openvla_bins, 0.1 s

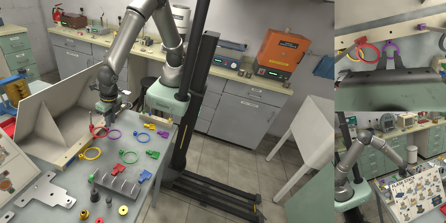R -252 47 775, -14 80 58, 41 -48 77, 18. Base. Camera 591, 14 -80 -58

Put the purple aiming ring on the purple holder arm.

124 130 131 128 128 128 43 128 128 128
